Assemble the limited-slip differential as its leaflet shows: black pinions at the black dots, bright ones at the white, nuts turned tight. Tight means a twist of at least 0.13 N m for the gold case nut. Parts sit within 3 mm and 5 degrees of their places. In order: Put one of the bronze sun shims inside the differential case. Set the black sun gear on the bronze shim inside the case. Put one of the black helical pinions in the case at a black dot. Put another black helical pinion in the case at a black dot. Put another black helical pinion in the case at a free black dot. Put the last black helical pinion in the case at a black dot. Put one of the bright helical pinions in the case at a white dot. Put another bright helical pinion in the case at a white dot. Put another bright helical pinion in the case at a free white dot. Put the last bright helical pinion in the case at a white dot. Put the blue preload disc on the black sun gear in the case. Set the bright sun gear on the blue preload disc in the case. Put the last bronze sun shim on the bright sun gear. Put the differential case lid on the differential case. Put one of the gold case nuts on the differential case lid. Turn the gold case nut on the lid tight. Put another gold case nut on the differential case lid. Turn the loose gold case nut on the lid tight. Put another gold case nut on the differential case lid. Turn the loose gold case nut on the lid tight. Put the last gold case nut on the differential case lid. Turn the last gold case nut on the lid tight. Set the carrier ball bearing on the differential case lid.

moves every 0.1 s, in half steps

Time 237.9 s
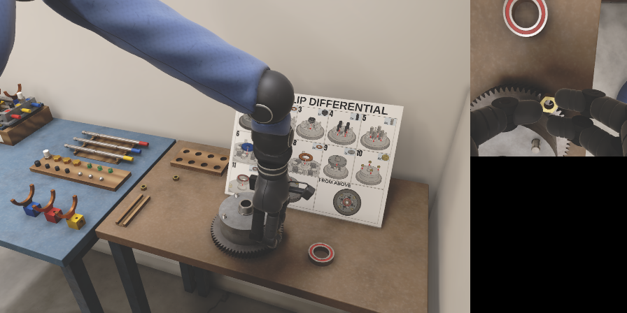C535 R510660407500600500458500409007t500482659i515515661m485508659e418515405

R437432545500506500500e444452482
R453454533500506500500
R470470521
R485486508
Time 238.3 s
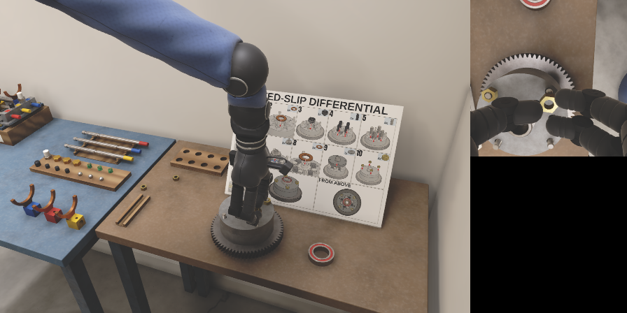C535 R501652414501600500455500410007t500482659i515515661m485508659e407507401

R494494501
hold
hold
R498508496
R498520496
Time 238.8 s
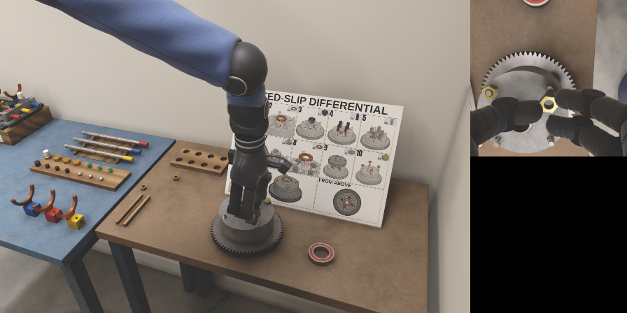C535 R501652414500600500456500410007t500482659i515515661m485508659e406507401

R498528496
R500526498i500495498
R500514496
R498502496
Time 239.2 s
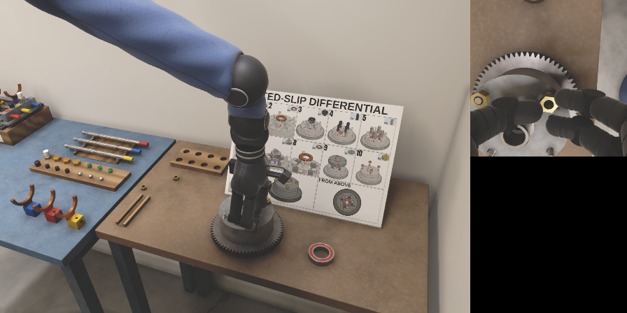C535 R501658414500600500456500410007t500482659i515515661m485508659e407511403

hold
hold
hold
R500500500
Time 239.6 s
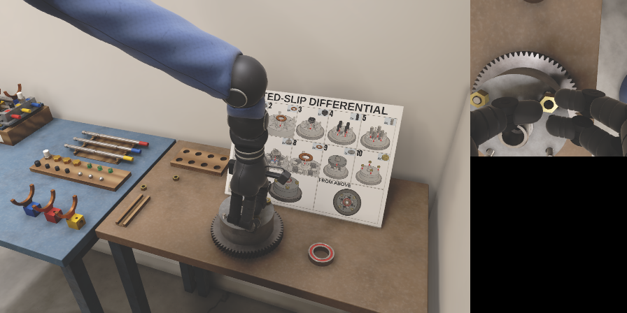C535 R500658414500600500456500410007t500482659i515515661m485508659e407511403

R500504498
R500508498
R498508498
R498504498
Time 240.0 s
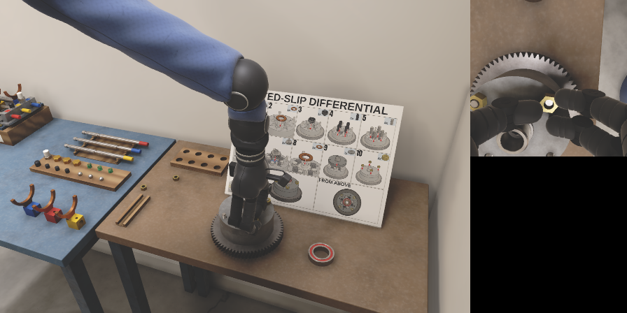C535 R501660414500600500456500410007t500483659i515515661m485508659e408512404

R498496498
hold
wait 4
R498496498500520502500
R500496500500542502500
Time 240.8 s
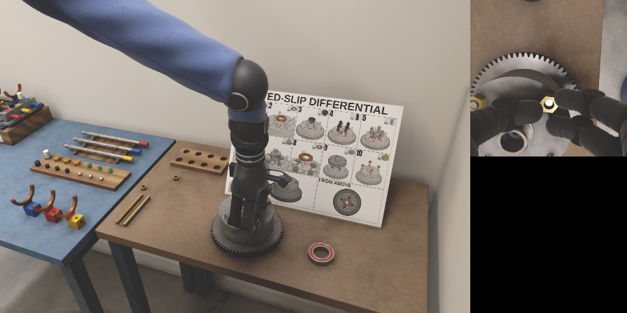C535 R501660414500600500451500413007t500483659i515515661m485508659e409512404

R500496502500566500500
R502496502500582500500
R502496502500576500500e535480486
R500496500500556500500
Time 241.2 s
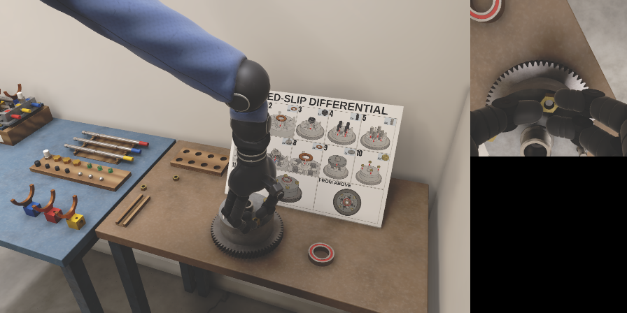C535 R501660415500600500414500448006t500483659i515515661m485508659e413507401

R500494498500530500500
R498496498
hold
R498496498500500500500
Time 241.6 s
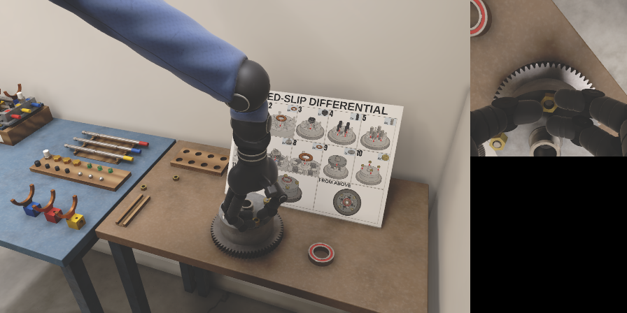C535 R501660415500600500408500460007t500483659i515515661m485508659e414505400

hold
Rt500502499i500496498
Rt500501500i500499499
Rt500499500i500501500m500501500
Rt500498500i500502500m500503500
R498496498t500496500i500503500m500504500
Rt500495500i500504500m500505500
Ri500505500m500510501
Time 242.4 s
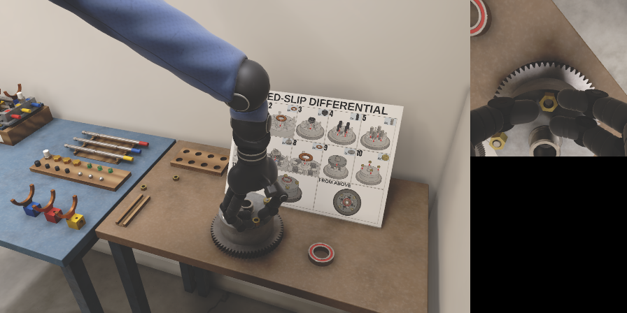C535 R501660415500600500408500460015t500478659i515519661m485513659e414505400

Rt500499500i500503499
hold
hold
R498496498
R491494505
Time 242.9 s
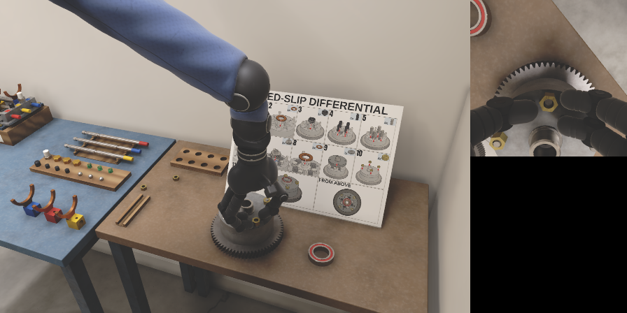C535 R501660415500600500408500460020t500478659i515521660m485520660e414505400

R485494510
R484494498
R488496479
R496496466
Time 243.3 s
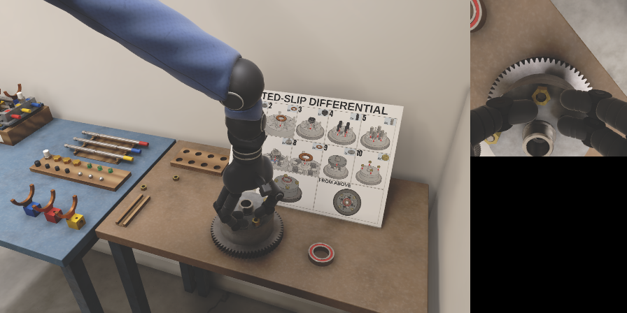C535 R499660416500600500408500460021t500477659i515521660m485520660e411504400

R502498462t500502499
R505498459t500506498
R510500461t500508497
R525500471t500509497e536508502
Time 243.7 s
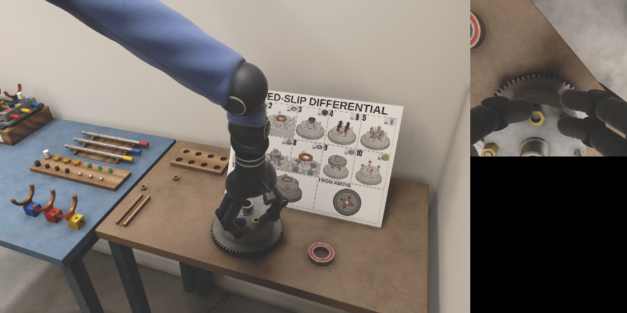C535 R501659408500600500408500460023t500475660i515521660m485520660e413504399

R539498488t500507497e546510501
R535498506t500501500e540512501
R520498520t500498501
R503496530
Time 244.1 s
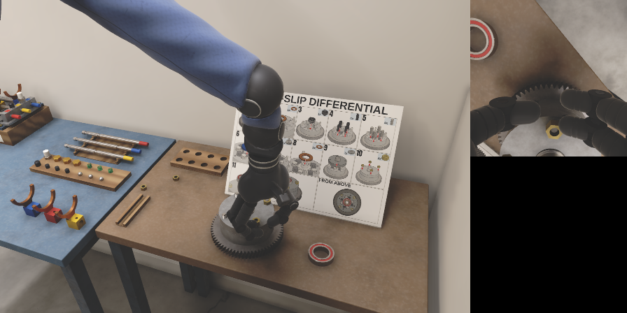C535 R507660409499600500408499460020t500480658i515521660m485524661e419505399

R494496535
R486498534m500491497
R479498527m500490496
R468496518m500491497
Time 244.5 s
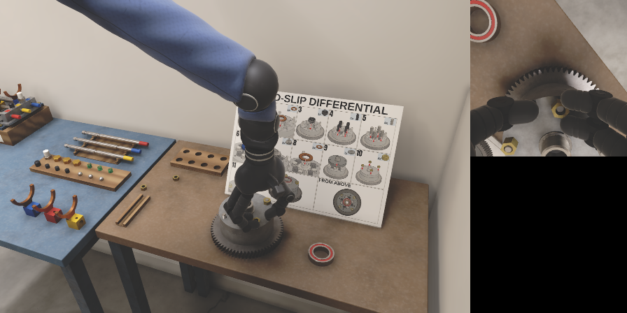C535 R505660415500600500408500460021t500478659i515522660m485521660e417505400

R459496513i500498500m500497499
R467498496m500501501
R481498476
R496496466
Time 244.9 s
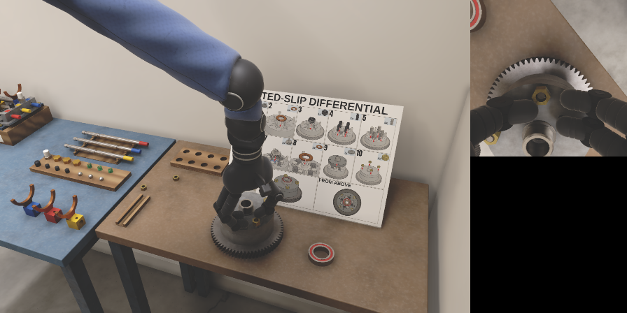C535 R499660415500600500408500460021t500476660i515520660m485519660e411504400

R503496459
R507498457t500505497m500501500
R510500461t500508497e524504501
R523500473t500509497e536508502
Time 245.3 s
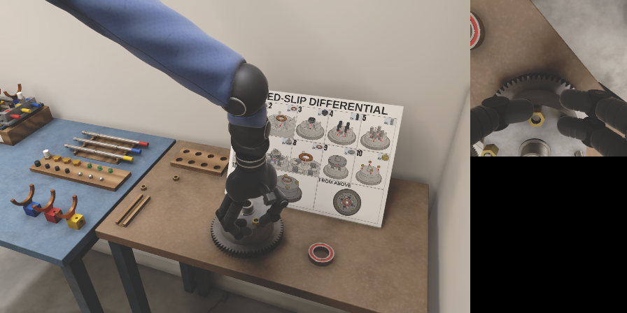C535 R501660408500600500408500460023t500475659i515520660m485520660e413504399

R537498488e545512503
R535498506t500500499e537516504
R521498522t500498501e525514505
R503496530e511512505
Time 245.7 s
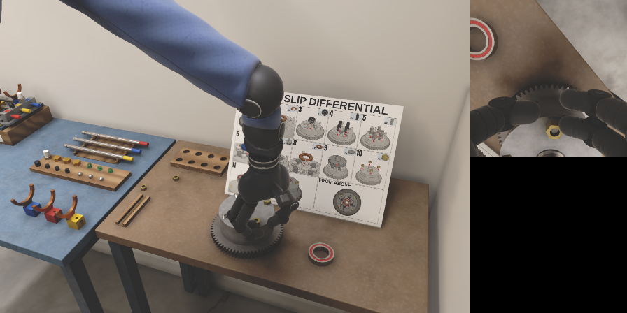C535 R507660409499600500408499460020t500480658i515520660m485525661e419505399

R494494533e503510506
R485498532t500499500m500491497e495510507
R479498529m500489497e489506505
R468498518m500491497e480504504
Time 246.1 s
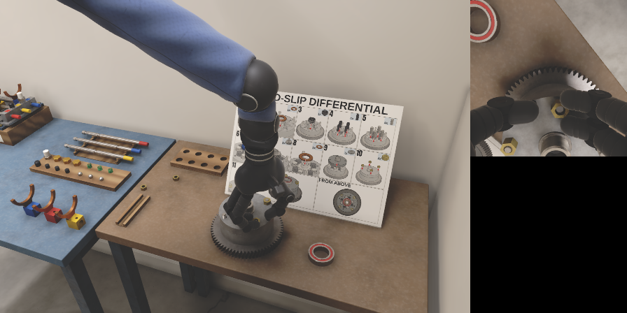C535 R505660414500600500408500460021t500478659i515521660m485524661e417505400

R459496513i500499500m500496499e476502503
R468498498m500501500e482502502
R481496478m500503501e496500500
R494496464
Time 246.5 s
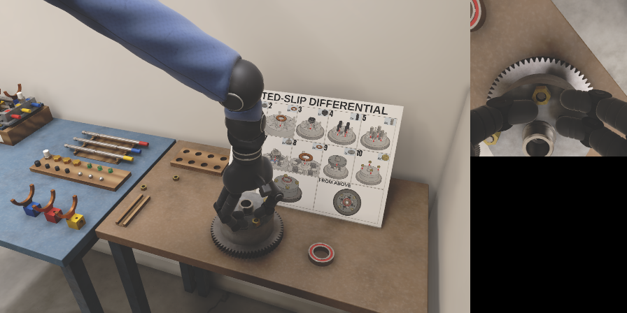C535 R499660415500600500408500460021t500476659i515521660m485519659e412504399

R503496459
R507498457t500506498
R510500461t500508497
R523500473t500509497
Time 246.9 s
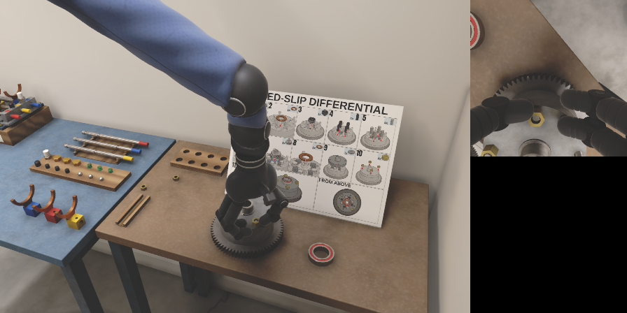C535 R501660408500600500408500460023t500475660i515521660m485520660e414504399

R537498490
R535498506t500500501
R520498520t500498501
R503496530
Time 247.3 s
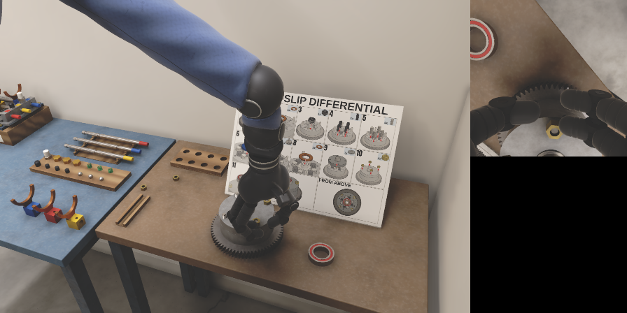C535 R507660409499600500408499460021t500480658i515521660m485524661e419505399

R494496535
R486498534m500491497
R479498529m500489497
R468498518m500491497e482500502
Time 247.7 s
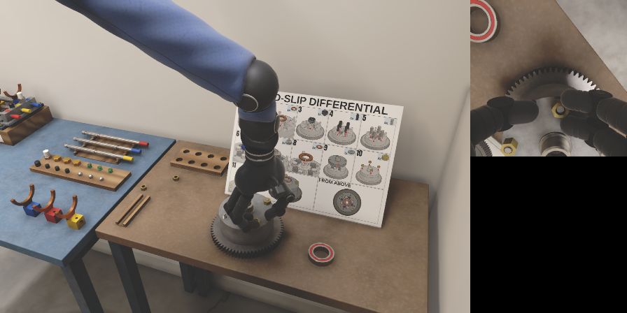C535 R505660415500600500408499460021t500478659i515522660m485521660e417506400

R459496513m500496499e478498500
R467498496i500497499m500501500e484500502
R481496476m500503501
R494496466
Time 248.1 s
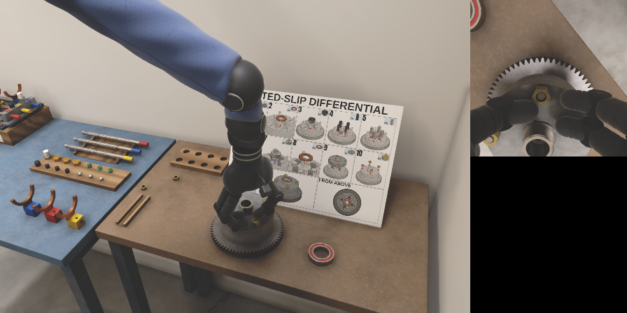C535 R499660415500600500408500460021t500476660i515520660m485519659e412504400

R503498459
R507500457
R509500459t500508497
R523500473t500509497
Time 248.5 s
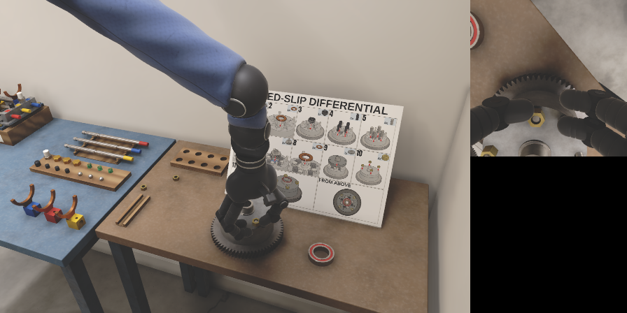C535 R501660408500600500408500460022t500475660i515520660m485520660e414504399

R537496490
R535498508t500500499
R520498520t500498501
R503496528
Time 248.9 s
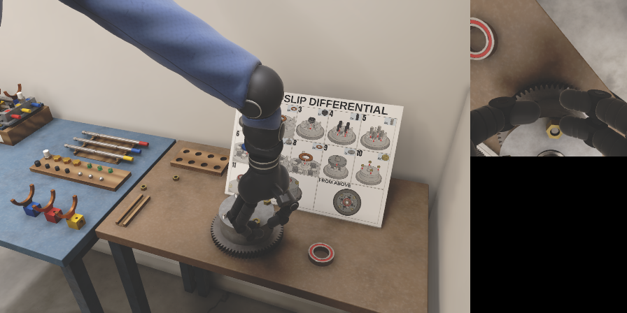C535 R507660409499600500408499460020t500480658i515520660m485525661e419505400

R494496533e504508504
R486498534t500499500m500491497e496506504
R479498529m500489496e491506505
R468498518m500490496e480504504
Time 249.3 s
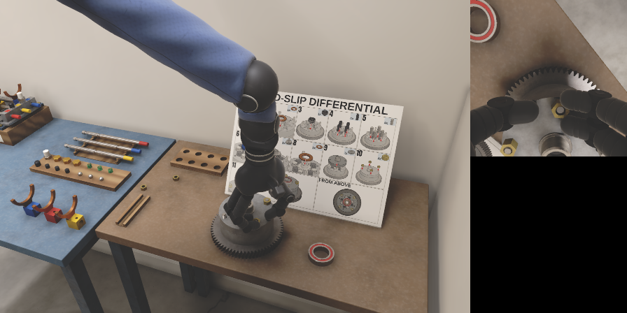C535 R505660414500600500408500460021t500478659i515521660m485524661e417505400

R459496515i500499500m500496499e476502503
R471496509m500501501e484504504
R488496501m500503501e500506504
Rm500503501e508506503
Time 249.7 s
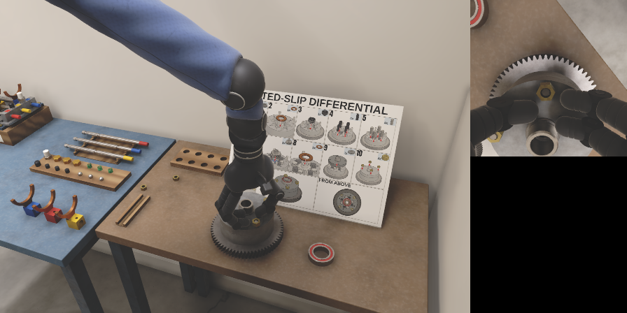C535 R499660417500600500408500460019t500478658i515521660m485519659e413505400

R500498496500500500500
R498496496
R494496487
R493496473
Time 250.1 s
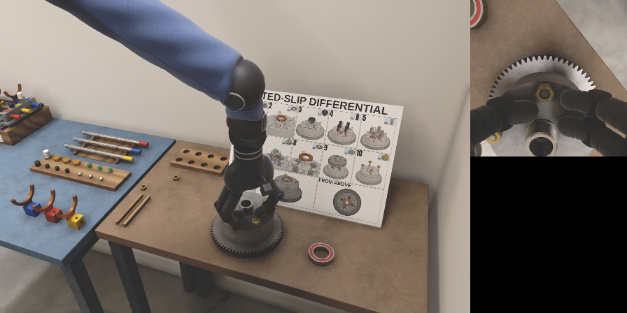C535 R499660416500600500408500460020t500478658i515521660m485520660e412505400

R496496464
R502498462
R505500459t500506498
R510502461t500507498
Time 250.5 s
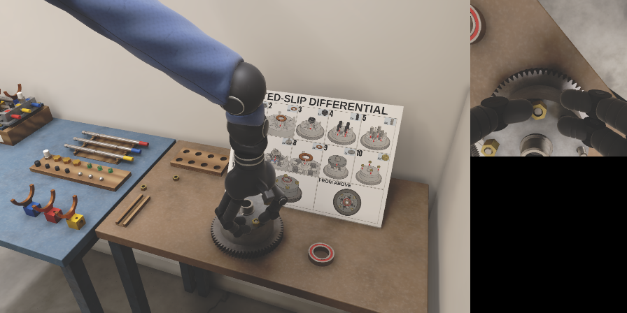C535 R500660410500600500408500460026t500473660i515521660m485520660e413504399

R523500473t500508497
R537498490t500505498
R535498506t500501500
R520498520t500498501e528510503
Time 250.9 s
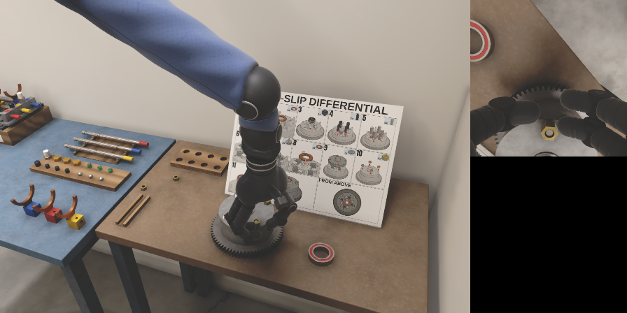C535 R506661408500600500408500460018t500480658i515521660m485520660e418506400

R505496530e514506502
R494496535
R484498534m500491497
R477498529m500488496
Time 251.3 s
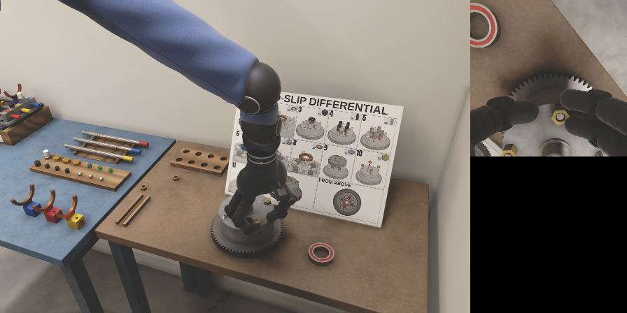C535 R506661414500600500408500460023t500478659i515521660m485527662e418506400

R468496518m500489496
R461496512m500495498
R467496496m500501500
R481496478m500503502
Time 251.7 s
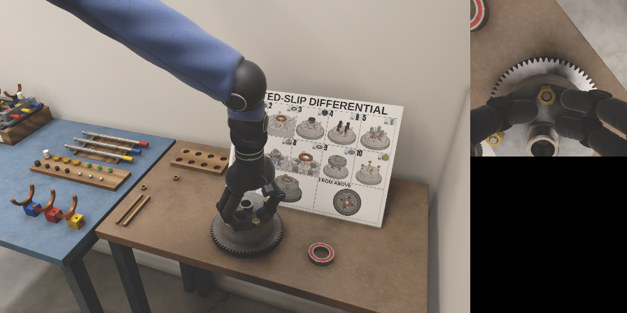C535 R499661416500600500408500460019t500478659i515521660m485517659e413505400

R494496466
R502498460m500502501
R505500457t500505498
R510500461t500507498
